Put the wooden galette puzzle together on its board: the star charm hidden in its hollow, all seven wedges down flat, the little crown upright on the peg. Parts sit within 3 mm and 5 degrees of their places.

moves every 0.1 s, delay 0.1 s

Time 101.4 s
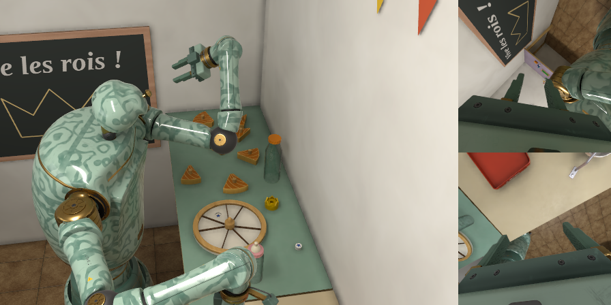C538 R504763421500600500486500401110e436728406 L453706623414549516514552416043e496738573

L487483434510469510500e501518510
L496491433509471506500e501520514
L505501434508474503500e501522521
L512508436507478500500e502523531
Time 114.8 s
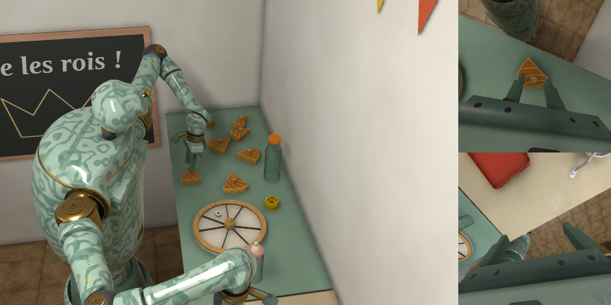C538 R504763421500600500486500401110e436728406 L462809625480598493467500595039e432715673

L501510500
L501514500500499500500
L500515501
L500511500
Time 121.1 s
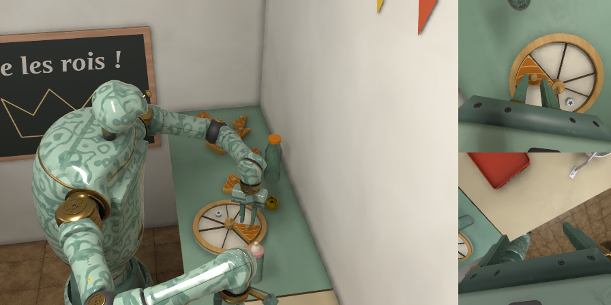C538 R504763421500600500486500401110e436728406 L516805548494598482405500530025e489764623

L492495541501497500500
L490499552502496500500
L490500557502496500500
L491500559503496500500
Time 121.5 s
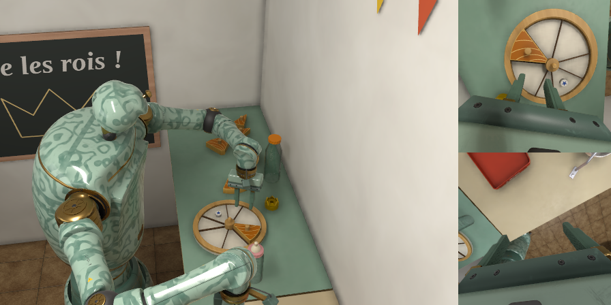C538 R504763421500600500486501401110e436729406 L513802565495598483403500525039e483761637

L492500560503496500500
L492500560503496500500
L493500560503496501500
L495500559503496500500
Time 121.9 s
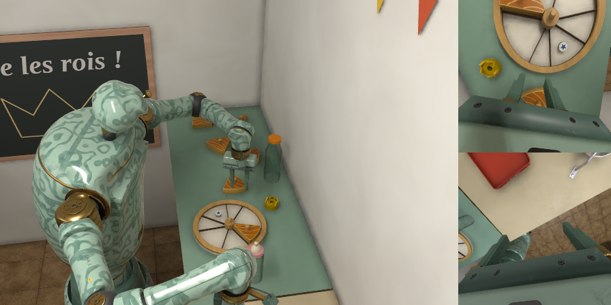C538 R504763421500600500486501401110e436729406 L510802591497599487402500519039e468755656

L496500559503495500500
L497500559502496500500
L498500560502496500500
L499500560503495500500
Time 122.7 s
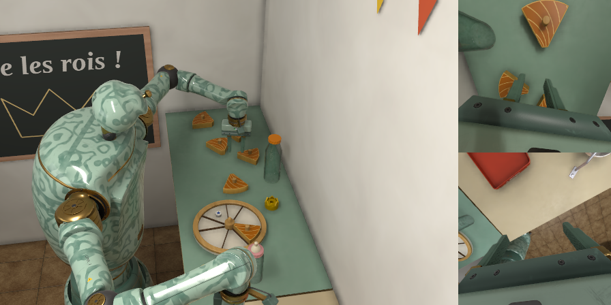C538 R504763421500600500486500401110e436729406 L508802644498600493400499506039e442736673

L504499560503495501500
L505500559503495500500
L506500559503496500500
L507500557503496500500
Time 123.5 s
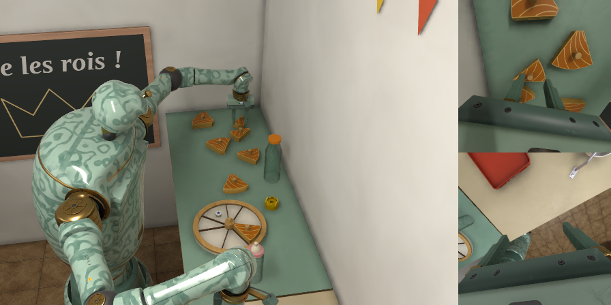C538 R504763421500600500486500401110e436729406 L513803693498600499400498494039e445739672

L501513504
L501511500
L500507499
L500503499
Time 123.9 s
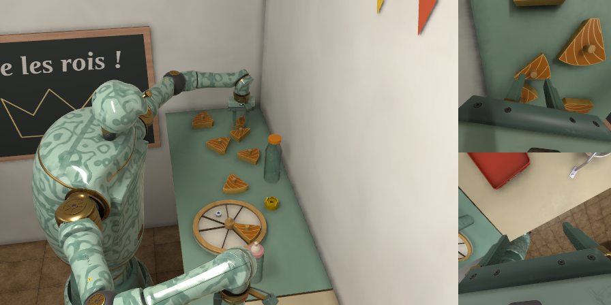C538 R504763421500600500486500401110e436729406 L514809696498600500400498493039e448742670

hold
L500500500
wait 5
L500500499
hold
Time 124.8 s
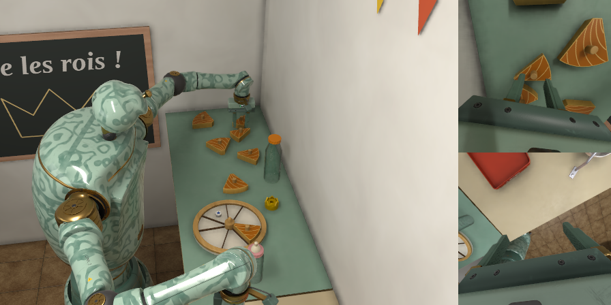C538 R504763421500600500486500401110e436729406 L514810696498600500400498493039e448743670

hold
hold
L500504500
L501510500
L501514499500499500500
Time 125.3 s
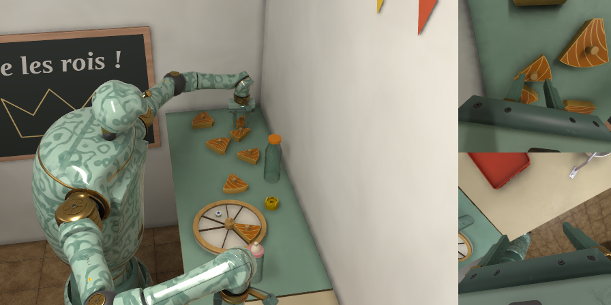C538 R504763421500600500486500401110e436728406 L514811695498600500400498493039e448743670

L501514499
L500510500
L500505500500500500461
L500502500
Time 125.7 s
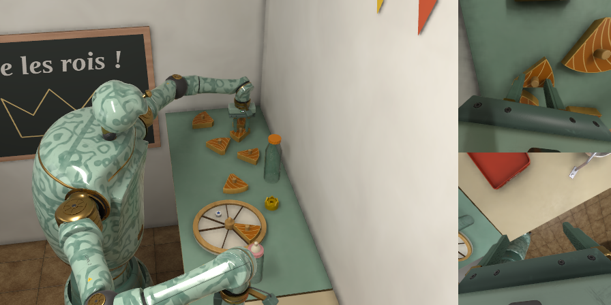C538 R504763421500600500486500401110e436729406 L515816695498600500400498492039e450746669

hold
L499500500
hold
hold
hold
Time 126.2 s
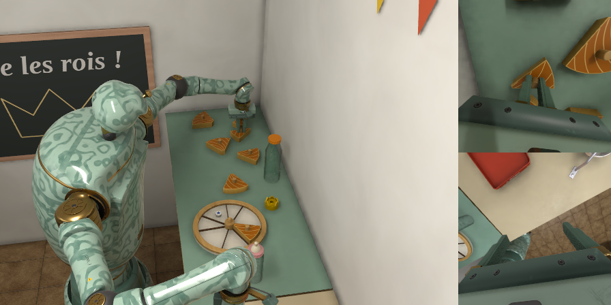C538 R504763421500600500486500401110e436728406 L515817695498600500400498492014e450746669

hold
L499495500
L499487500
L499472499
L499461495500501499500
L496463485500503499500
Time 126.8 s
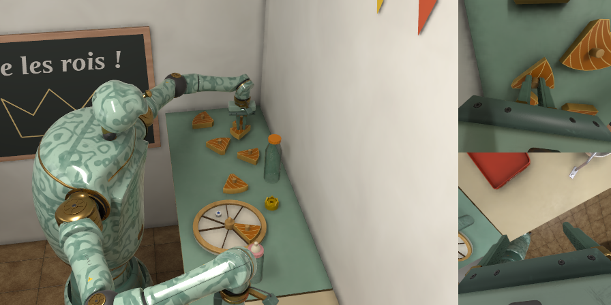C538 R504763421500600500486500401110e436729406 L514811695498600500400498492014e448743670

L494473473499504500500
L491486459499506501500
L488495448499508500500
L487499441499509500500
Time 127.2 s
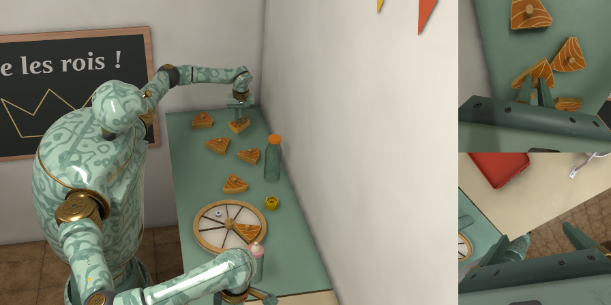C538 R504763421500600500486500401110e436728406 L512799683499600501400499498014e442735673

L486500438499509500500
L486500439499509500500
L487500439499509500500
L487500438499510500500
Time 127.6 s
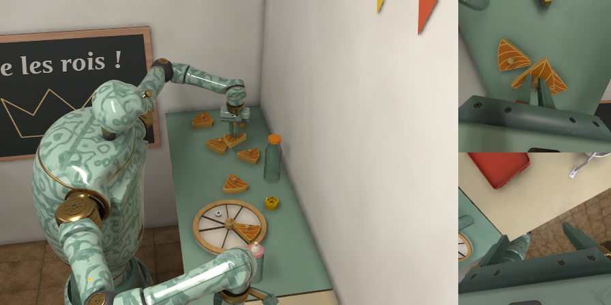C538 R504763421500600500486500401110e436728406 L506799657499600501401499512014e437731674

L487500438499510500500
L487500439499509500500
L487500438499509500500e524522492
L487500438499509501500
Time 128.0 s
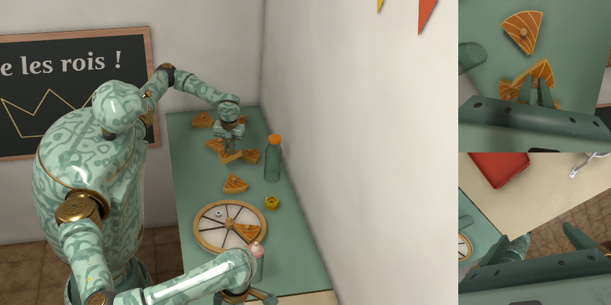C538 R504763421500600500486500401110e436728406 L500799631499600501404499526014e442737673

L487499439499509500500
L487500440499509500500
L487500439499510500500
L487500439499510500500
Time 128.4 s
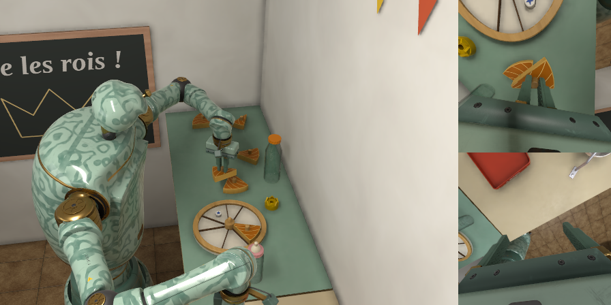C538 R504763421500600500486500401110e436728406 L494799604499600501408499540014e457749665

L486499439499509500500
L486499440499509500500e545510454
L487499442499509501500e543498453
L489500449499508501500e534497455
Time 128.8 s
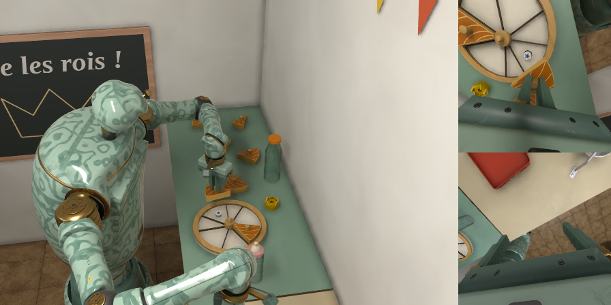C538 R504763421500600500486500401110e436728406 L488799577499600501415499553014e477757647

L490501460499506500500e523499462
L493503475499504500500e513499477
L498504488e506498490
L499503496
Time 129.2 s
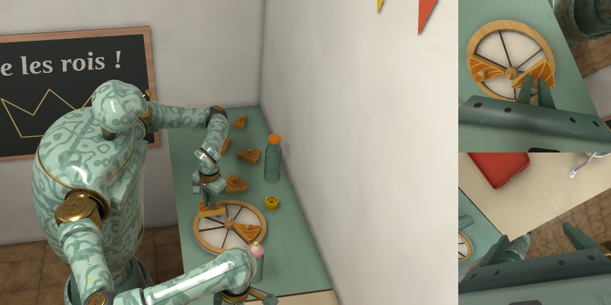C538 R504763421500600500486500401110e436728406 L484800559499600501421499561014e489756630

L499502499
L500502500
hold
hold
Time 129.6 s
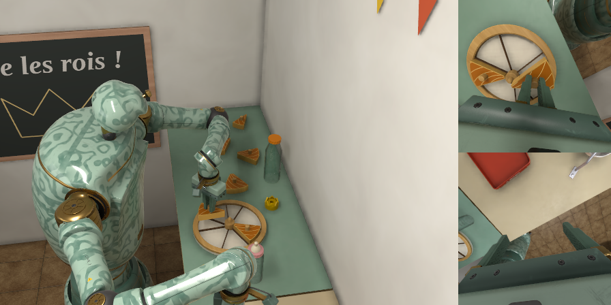C538 R504763421500600500486500401110e436728406 L484801558499600500421499561014e489756629

hold
L499499501
L498500502
L498503502501501500500
L499506502
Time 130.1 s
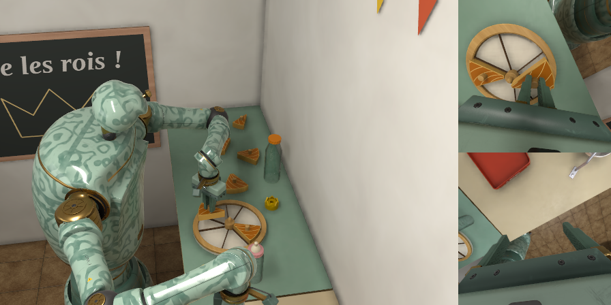C538 R504763421500600500486500401110e436728406 L484801558499600500421499561014e489756630

L499512501
L499518500e497506501
L500520500e498503501
L500518500e498504501
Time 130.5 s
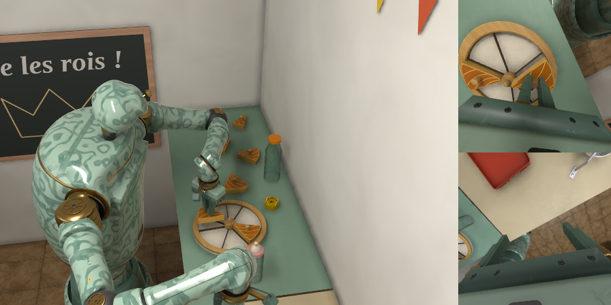C538 R504763421500600500486500401110e436728406 L484807559499600501421498562014e488758630

L499514500
L499509500
L500504500
L500501500500500500512
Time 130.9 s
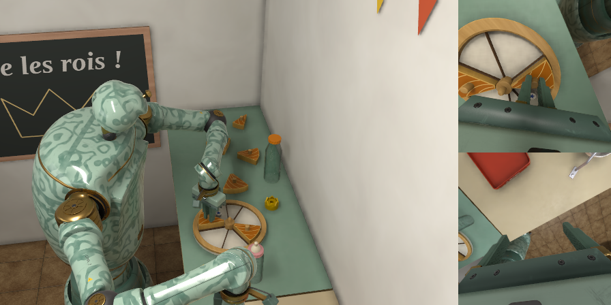C538 R504763421500600500486500401110e436728406 L484814559499600501421498562014e487760630

hold
hold
hold
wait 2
L500495501
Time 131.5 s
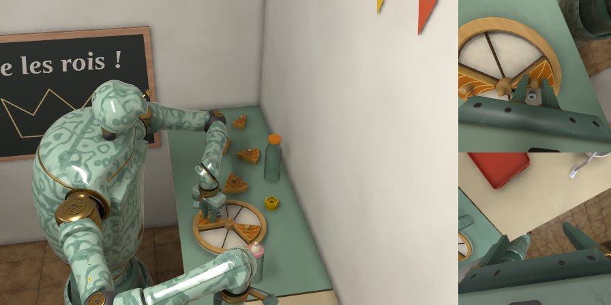C538 R504763421500600500486500401110e436728406 L484814559498600501421498562026e487761630

L499488501
L499479501500499499500
L500473504500498500500
L502478515500494500500
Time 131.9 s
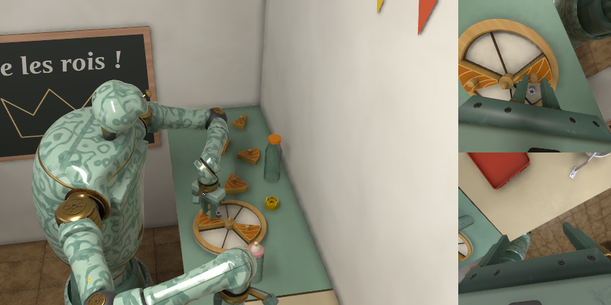C538 R504763421500600500486500401110e436728406 L484807559499600501421499561026e488758630

L503488527500489500514
L505495541500484500500
L508498551500480500500
L510500556500477500500
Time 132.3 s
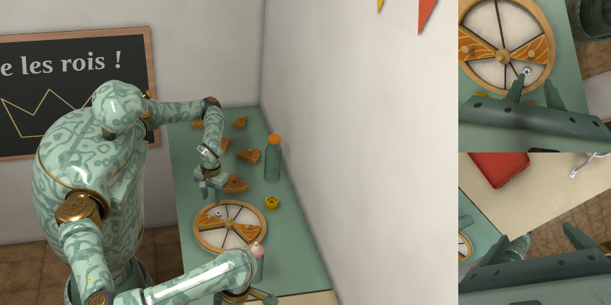C538 R504763421500600500486501401110e436728406 L486802573499600501410499544040e483754642

L512500557501476500500
L514500557501476500500
L516500556501476500500
L518499555501477500500
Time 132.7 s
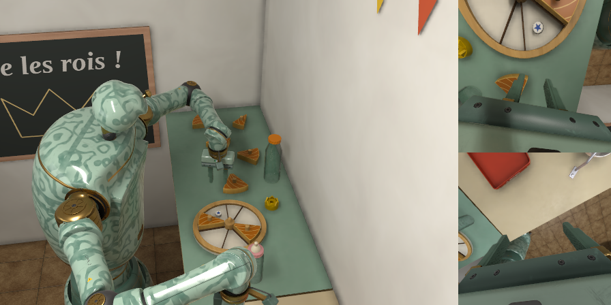C538 R504763421500600500486501401110e436728406 L492802598498600501400498509040e464748662

L520499554500477499500
L522500553500476499500
L523500553501476500500
L525499552501477500500
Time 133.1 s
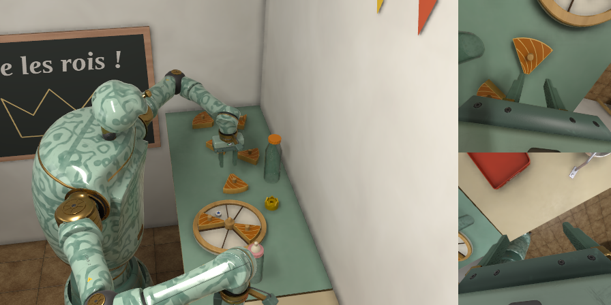C538 R504763421500600500486500401110e436728406 L501802622499600500404499472040e450741670

L527499551501477499500
L529500550501476499500
L530501548501477499500
L527503541501480500500
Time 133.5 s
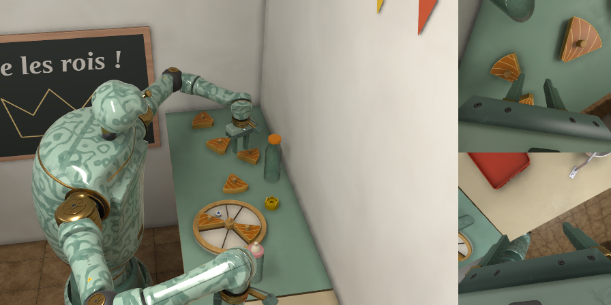C538 R504763421500600500486500401110e436728406 L514802645499600500420499440040e447739671

L522505531500484500500
L515508519501490499500
L508512509501496499500e506502497
L503512502
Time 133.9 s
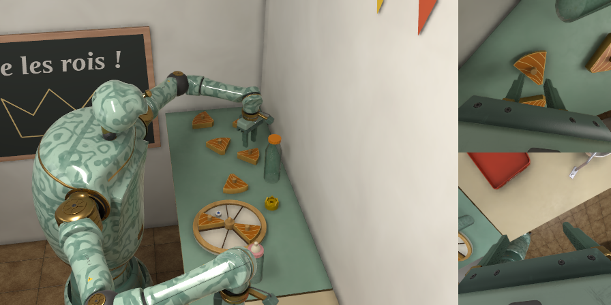C538 R504763421500600500486500401110e436728406 L522805657499600500434500424040e451742669

L501510500
L500507499
L500503499
hold
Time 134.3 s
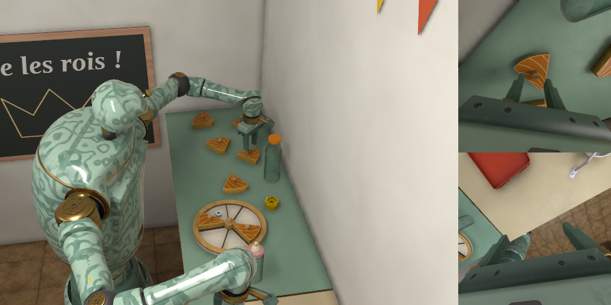C538 R504763421500600500486500401110e436728406 L523809657499600501435500424040e453743668

L499500500
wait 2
L500504500500499500500
L500510499
L500514499
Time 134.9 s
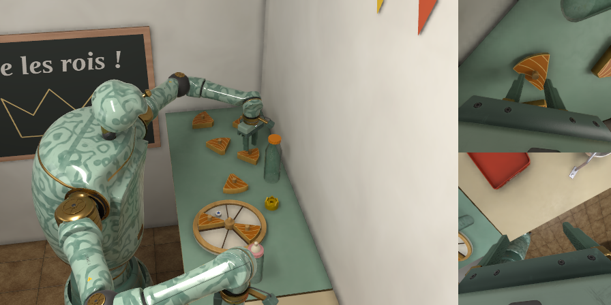C538 R504763421500600500486500401110e436728406 L523810657499600501435500424040e453743668

L499515499
L499510499
L500505500500500500460
L500502500
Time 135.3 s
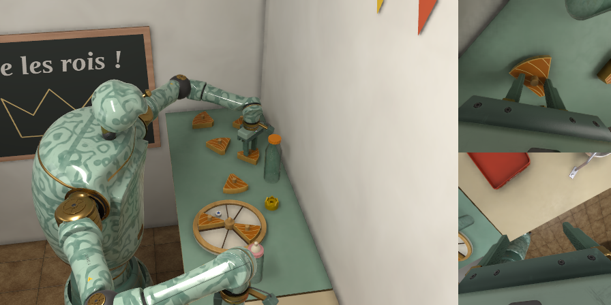C538 R504763421500600500486500401110e436728406 L523816657499600501435500424040e453745668

L499501500
hold
hold
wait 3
L500495500
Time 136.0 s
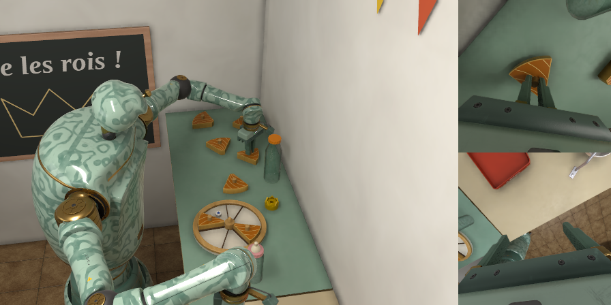C538 R504763421500600500486500401110e436728406 L523817657499600501435500424014e454745668

L500488500
L499472499
L496461496500501499500
L490463487500504500500
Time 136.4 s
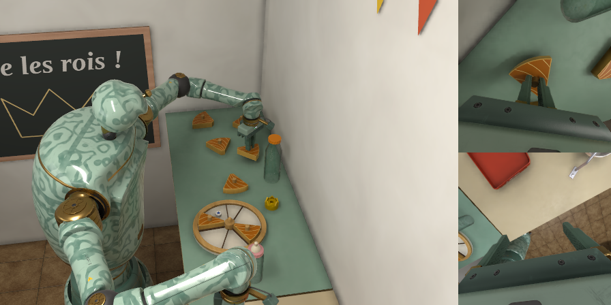C538 R504763421500600500486500401110e436728406 L522809656499600501435500424014e453743668

L484472476499508500500
L478485464499512500500
L473495453500515501500
L473500447500517501500
